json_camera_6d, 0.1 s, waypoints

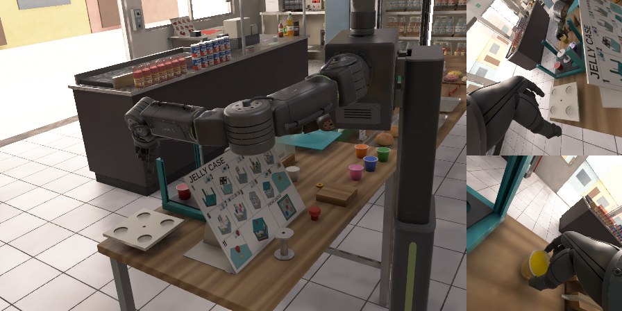R 0 49 1808, 8 92 38, -69 -22 69, 33, tips 13 8 105, 13 70 105, 5 37 63, -8 34 55, -18 33 50. L -218 37 1214, -9 93 36, 8 36 -93, 43, tips 13 -1 105, 13 -77 106, 5 -37 62, -9 -34 56, -18 -32 50. Base. Camera 763, -8 -93 -37
{"right": {"position": [0.000, 0.049, 1.808], "rotation": [-0.720, 0.314, -0.619, -0.690, -0.220, 0.690], "gripper": 0.033, "thumb": [0.013, 0.008, 0.105], "index": [0.013, 0.070, 0.105], "middle": [0.005, 0.037, 0.063], "ring": [-0.008, 0.034, 0.055], "little": [-0.018, 0.033, 0.050]}, "left": {"position": [-0.218, 0.037, 1.214], "rotation": [0.993, 0.059, 0.104, 0.076, 0.364, -0.928], "gripper": 0.043, "thumb": [0.013, -0.001, 0.105], "index": [0.013, -0.077, 0.106], "middle": [0.005, -0.037, 0.062], "ring": [-0.009, -0.034, 0.056], "little": [-0.018, -0.032, 0.050]}, "base": [0.000, 0.000, 0.000]}

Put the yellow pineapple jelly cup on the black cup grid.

{"right": {"position": [-0.001, 0.048, 1.807], "rotation": [-0.720, 0.308, -0.622, -0.689, -0.214, 0.692], "gripper": 0.015, "thumb": [0.013, 0.018, 0.104], "index": [0.013, 0.060, 0.104], "middle": [0.005, 0.037, 0.060], "ring": [-0.008, 0.034, 0.053], "little": [-0.018, 0.033, 0.048]}, "left": {"position": [-0.218, 0.037, 1.214], "rotation": [0.993, 0.056, 0.102, 0.075, 0.359, -0.930], "gripper": 0.044, "thumb": [0.013, -0.001, 0.105], "index": [0.013, -0.077, 0.106], "middle": [0.005, -0.036, 0.063], "ring": [-0.009, -0.034, 0.056], "little": [-0.017, -0.032, 0.050]}, "base": [0.000, 0.000, 0.001]}
